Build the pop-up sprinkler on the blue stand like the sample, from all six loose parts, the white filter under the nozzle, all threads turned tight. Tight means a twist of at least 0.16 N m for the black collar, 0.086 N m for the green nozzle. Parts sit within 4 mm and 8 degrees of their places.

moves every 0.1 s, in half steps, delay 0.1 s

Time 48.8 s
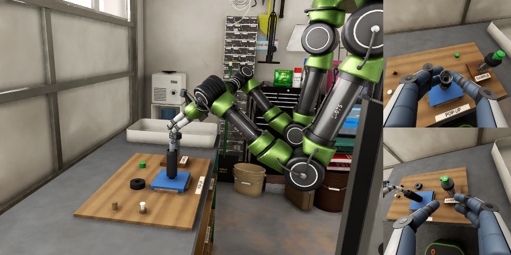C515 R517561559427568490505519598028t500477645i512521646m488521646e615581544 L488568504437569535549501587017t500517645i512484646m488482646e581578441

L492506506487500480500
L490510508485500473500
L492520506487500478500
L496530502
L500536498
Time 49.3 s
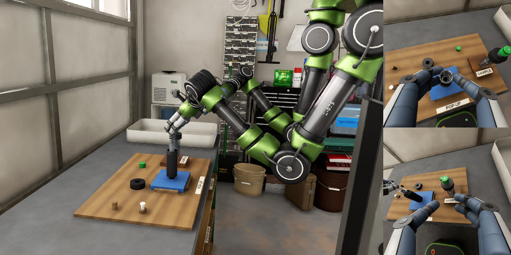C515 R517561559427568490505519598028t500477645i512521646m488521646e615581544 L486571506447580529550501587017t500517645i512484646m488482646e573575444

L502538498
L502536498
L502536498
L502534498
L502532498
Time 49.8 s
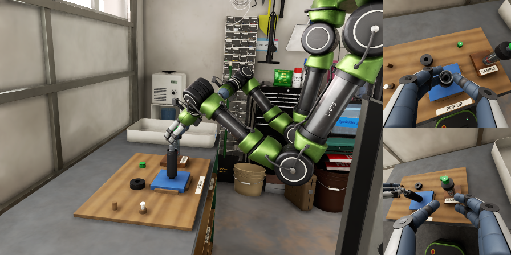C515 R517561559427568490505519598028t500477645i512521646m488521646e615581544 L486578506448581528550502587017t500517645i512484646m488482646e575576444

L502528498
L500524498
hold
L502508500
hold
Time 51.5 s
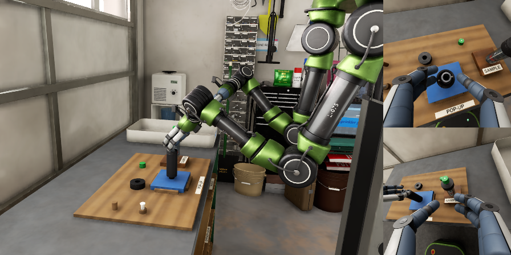C515 R517561559427568490505519598028t500477645i512521646m488521646e615581544 L486583506448581528550502587043t500530645i512471647m488470647e577577443

Lt500510500
hold
hold
L502490498
L502468498
L490452496498496494500
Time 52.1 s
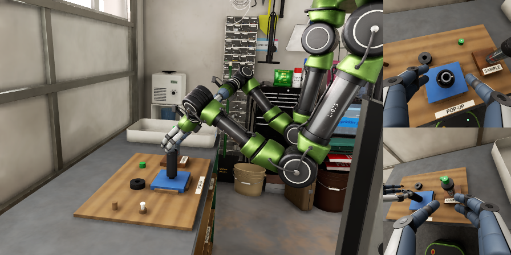C515 R517561559427568490505519598028t500477645i512521646m488521646e615581544 L486583506448581528550502587069t500544645i512458646m488457647e577577443

L470448489497490482500
L447468482495486472500
L431504477493484464500
L425540475491482464500
L425560475489480464500
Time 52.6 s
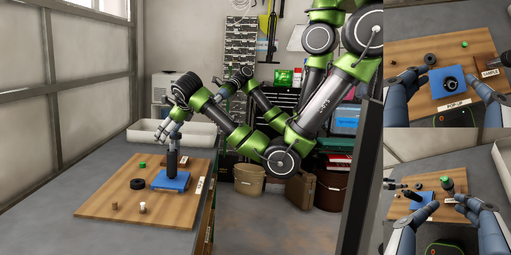C515 R517561559427568490505519598028t500477645i512521646m488521646e615581544 L479576503457588523544498590069t500544645i512458646m488457647e565571446

L431572477489480464500
L435576478487480466500
L437582480487480466500
L441584482487480468500
L447582484487480470500
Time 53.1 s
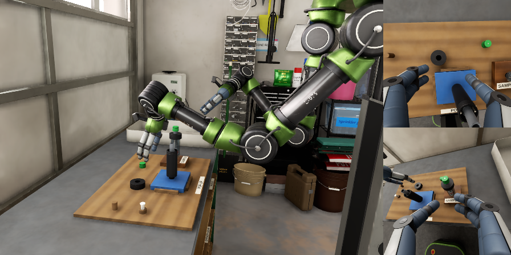C515 R517561559427568490505519598028t500477645i512521646m488521646e615581544 L464591499480597511529495595069t500544645i512458646m488457647e549562449

L460574487487482474500
L472560489489486480500
L484542491493490486500
L492526496
L498512498498498496500
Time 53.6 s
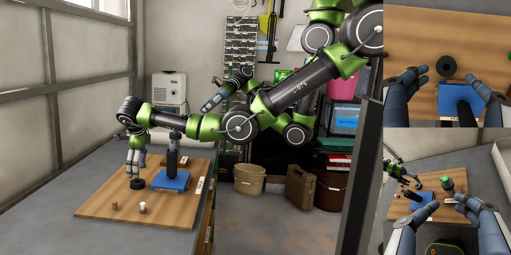C515 R517561559427568490505519598028t500477645i512521646m488521646e615581544 L456605496498600501517499599069t500544645i512458646m488457647e537550452

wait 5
L502502498
hold
hold
L502510500
L502520500
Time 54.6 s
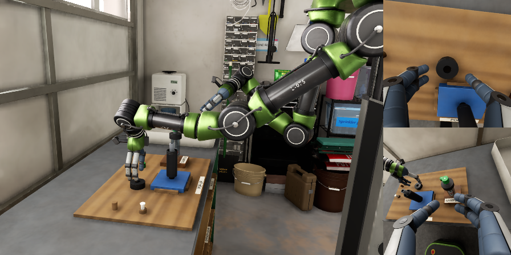C515 R517561559427568490505519598028t500477645i512521646m488521646e615581544 L456607496500600500516500599069t500544645i512458646m488457647e535548452

L502532500
L504540500500500502500
L504542500
L504538500
L502528500
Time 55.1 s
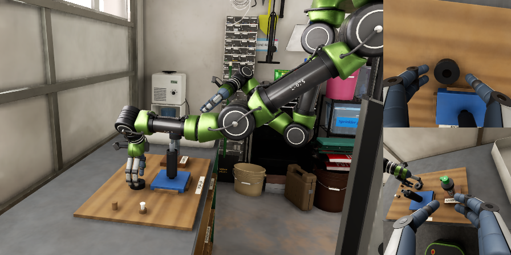C515 R517561559427568490505519598028t500477645i512521646m488521646e615581544 L456613496500600500516500599069t500544645i512458646m488457647e535548452

L502518500
L502510498
hold
hold
hold
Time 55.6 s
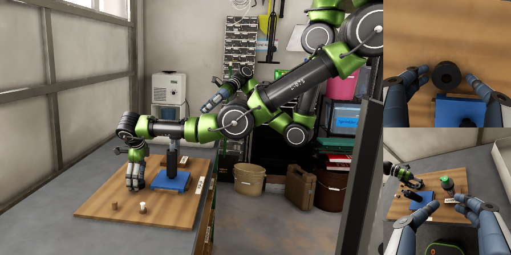C515 R517561559427568490505519598028t500477645i512521646m488521646e615581544 L456617496499600500516500599069t500544645i512458646m488457647e535547453

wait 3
Lt500491500i500509500m500508500
Lt500488500i500512500m500512500
Lt500488500i500512500m500512500
Lt500498500i500501500m500502500
Lt500493498i500505499m500505499
Lt500487497i500510498m500509498
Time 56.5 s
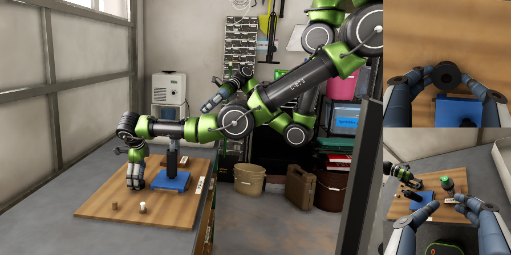C515 R517561559427568490505519598028t500477645i512521646m488521646e615581544 L456617496499600500516500599049t500534646i512467647m488467647e535547453

Lt500483496i500513498m500513498
Lt500485497i500513498m500512498
L502496500t500485496i500514497m500513497
L502490500
L502478500
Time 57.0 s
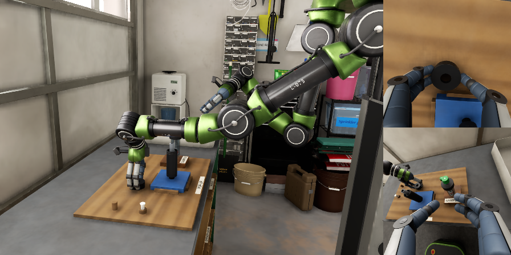C515 R517561559427568490505519598028t500477645i512521646m488521646e615581544 L456617496499600500516500599046t500531645i512468646m488468646e535547453

L502466498i500514497
L502460498
L502462498
L500470498
hold
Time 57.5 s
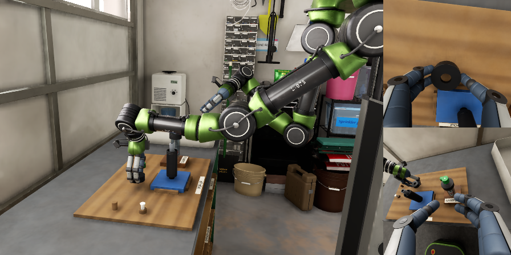C515 R517561559427568490505519598028t500477645i512521646m488521646e615581544 L456610496499600500516500599045t500531645i512468646m488469646e536548452

hold
hold
hold
hold
R502496498 L502494500
R502486498e494484504 L502484500e498480502
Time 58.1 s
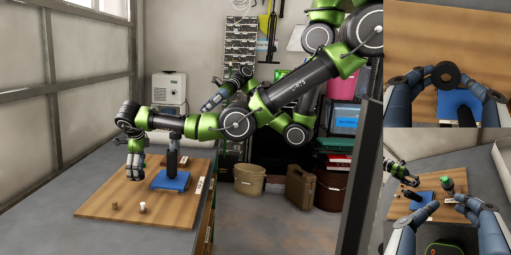C515 R517561559427568490505519598028t500477645i512521646m488521646e615581544 L456608496500600500516500599045t500531645i512468646m488469646e536548452

R502472498e494468504 L502470500e496466502
R502458498e494454504 L504458498e496452500
R504446498e492448506 L504446498e498446500
R504438498e488446508 L504438498e498444500
R502440500e488446508 L502440498e496442500
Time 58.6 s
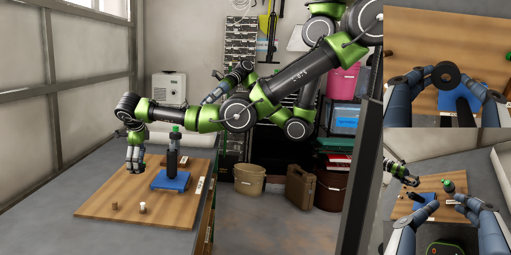C515 R517553559427568490505519598028t500477645i512521646m488521646e615575545 L456600496499600500516500599045t500531645i512468646m488469646e536542452

R502444500e490446506 L502444498e496442502
R502448500e494446504 L502446498e496442502
R502448498e494446504 L502446498e496442502
R502450498e494446504 L502448498e496442502
R502448498e494446504 L502448498e496442502
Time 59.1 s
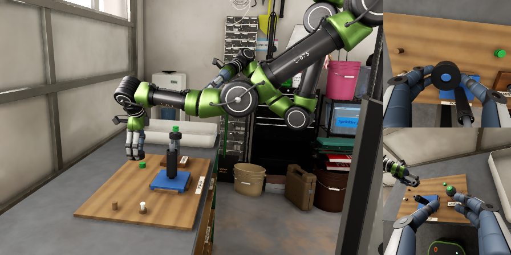C515 R517541559427568490505519598028t500477645i512521646m488521646e614564545 L456588496500600500516500599045t500531645i512468646m488469646e536531452

R502446498e494446504 L502448500e496440502
R502446498e492444504 L502446500e496440502
R502446498e494444504 L502446500e496440502
R502448498e494444504 L502446498e496440502
R502448498e496444504 L502448498e496440500
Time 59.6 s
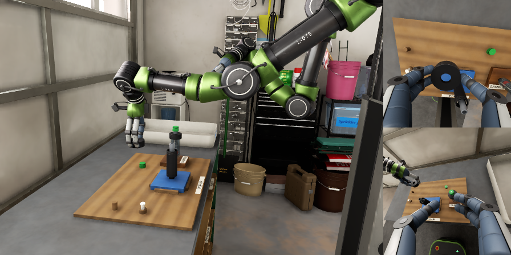C515 R517530559427568490505519598028t500477645i512521646m488521646e614553545 L456577496500600500516500599045t500531645i512468646m488469646e536520452

R502448498e496444504 L502448498e496440500
R502448498e494444504 L502448498e496440502
R502446500e494444504 L502446498e496440502
R502448500e494444504 L502446498e496440502
R502454500e498446500 L502452498e496440502
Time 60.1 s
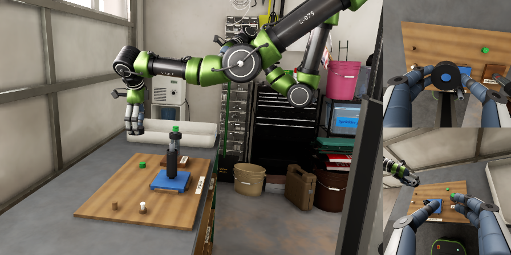C515 R517519559427568490505519598028t500477645i512521646m488521646e614541545 L456566496499600500516500599045t500531645i512468646m488469646e536508452

R502466498e502452498 L502464498e496446502
R504480498e500468500 L504478498e496462502
hold
hold
L502500500
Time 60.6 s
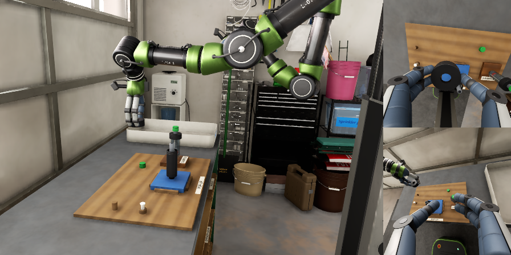C515 R517513559427568490505519598028t500477645i512521646m488521646e615533544 L456560496500600500516500599045t500531645i512468646m488469646e536500452

hold
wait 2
L516500503502492502500
R502500498 L530502509502482504500
L551506516504470506500
L565508522506462508500
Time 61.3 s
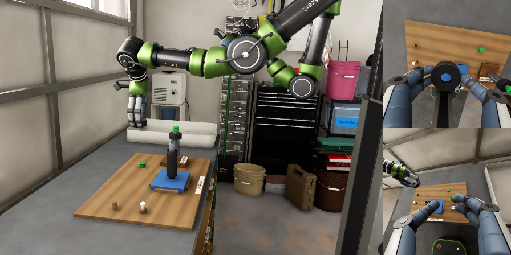C515 R517513559427568490505519598028t500477645i512521646m488521646e615533544 L458560497498600501510500599045t500531645i512468646m488469646e539503452

L575512525508456508500
L577514527508454508500
L577518527508452508500
L575522527510454508500
L575528525510454508500
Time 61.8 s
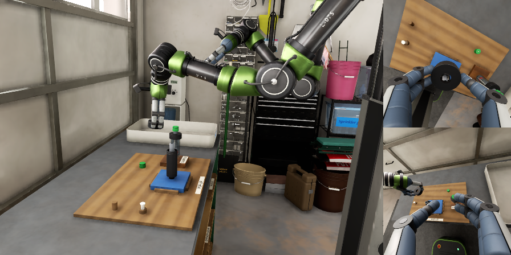C515 R517513559427568490505519598028t500477645i512521646m488521646e615533544 L473563503491600504479495598045t500531645i512468646m488469646e558519450

L573532525512454506500
L571536523512454506500
L565540522512454506500
L555542518512460506500
L543540516510466504500
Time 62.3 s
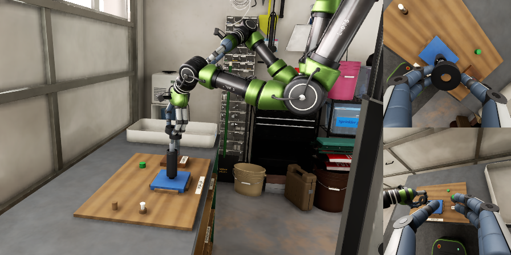C515 R517513559427568490505519598028t500477645i512521646m488521646e615533544 L487570508485599507448486584045t500531645i512468646m488469646e577528446

L530532509508476504500
L520524505506484502500
hold
hold
L502502500
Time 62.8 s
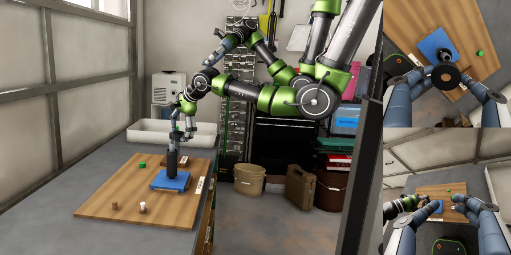C515 R517513559427568490505519598028t500477645i512521646m488521646e615533544 L492575510482598510437481575045t500531645i512468646m488469646e585530443

hold
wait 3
L496504494500498500500
L488510490
L481516483
L475520481498500500500
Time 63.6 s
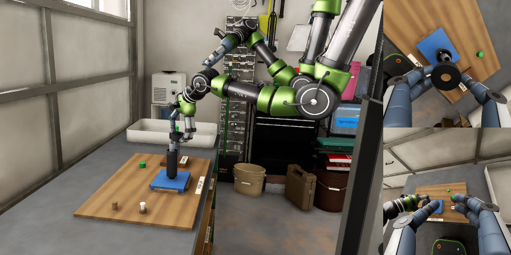C515 R517513559427568490505519598028t500477645i512521646m488521646e615533544 L491576509482598510436481575045t500531645i512468646m488469646e585530443

L475522481
L479524483
L486522488
L494518492
L498512496
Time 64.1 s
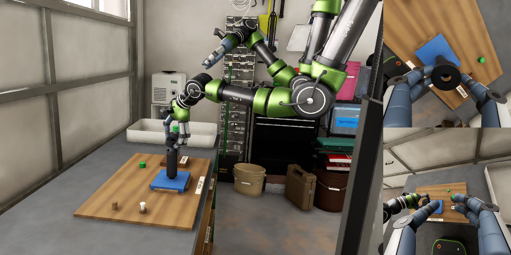C515 R517513559427568490505519598028t500477645i512521646m488521646e615533544 L486580506482598509436482575045t500531645i512468646m488469646e582530444

L500508498
L500506500
L498504500
L498504502
L498502502
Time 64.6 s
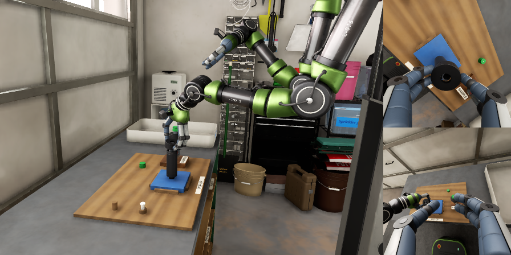C515 R517513559427568490505519598028t500477645i512521646m488521646e615533544 L486582506482598509436481575045t500531645i512468646m488469646e582529444

L500504500498500498500
L502508498496500494500
L506512494
L510514490
L508512490
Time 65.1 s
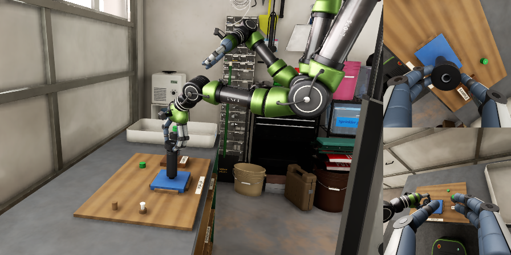C515 R517513559427568490505519598028t500477645i512521646m488521646e615533544 L486583506484598507436484575045t500531645i512468646m488469646e580529445

L506512492
L504510496
L504508502
L500506502
L498504498
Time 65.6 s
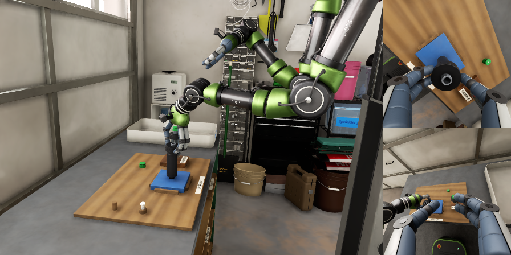C515 R517513559427568490505519598028t500477645i512521646m488521646e615533544 L487585505484599507436484575045t500531645i512468646m488469646e581529444

L498504500
L500502502
L498502502498500498500
L496504500496500496500t500486497i500515496
L496504500492500490500
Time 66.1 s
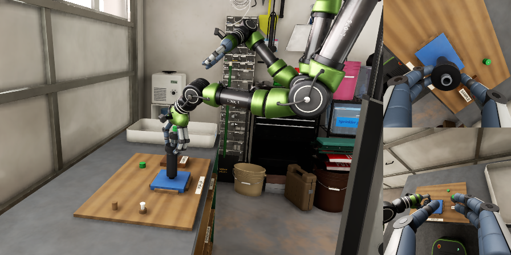C515 R517513559427568490505519598028t500477645i512521646m488521646e615533544 L486585505485599506436485575045t500531645i512468646m488469646e580529445

L496504502491500484500
L498506502489500480500
L498506502489500480500
L498508500493500484500
L500506500498498490500
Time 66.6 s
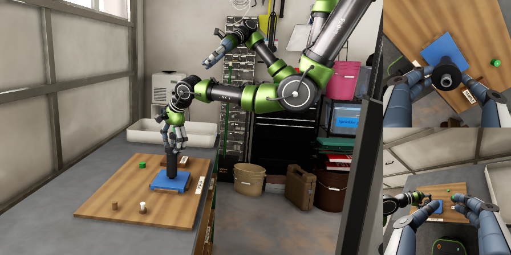C515 R517513559427568490505519598028t500477645i512521646m488521646e615533544 L486586506497600499435499576045t500532645i512469646m488469646e574526448

L500506498502498496500
hold
hold
hold
L502506498506512508500t500487498i500512498m500511499
L504506496509526514500t500488498m500509499
